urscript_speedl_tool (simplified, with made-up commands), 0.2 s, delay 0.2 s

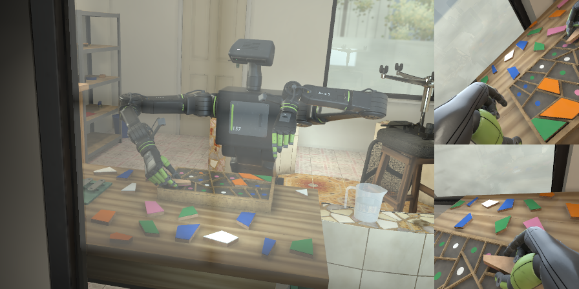R -115 507 1295, 74 67 0, -10 11 -99, 18, tips 15 24 125, 15 71 126, 7 43 74, -10 41 66, -22 39 59. L 228 406 1354, 0 100 -1, 33 1 94, 39, tips 15 -10 124, 14 -84 125, 6 -44 74, -10 -40 66, -22 -39 59. Base. Camera 559, 1 28 96, 100 -5 0

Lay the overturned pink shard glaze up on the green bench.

right: speedl(in_tool([0.000, 0.000, 0.000, 0.00, 0.00, 0.00]), a=5)
right: rq_move(255)
right: set_thumb([0.000, 0.018, 0.000])
right: set_index([0.000, -0.018, 0.000])
right: set_middle([0.000, 0.000, 0.000])
right: set_ring([0.000, 0.000, 0.000])
right: set_little([0.000, 0.000, 0.000])
left: speedl(in_tool([0.000, 0.000, 0.000, 0.00, 0.00, 0.00]), a=5)
left: rq_move(151)
left: set_thumb([0.000, 0.000, 0.000])
left: set_index([0.000, 0.000, 0.000])
left: set_middle([0.000, 0.000, 0.000])
left: set_ring([0.000, 0.000, 0.000])
left: set_little([0.000, 0.000, 0.000])
set_base([0.000, 0.000, 0.00])
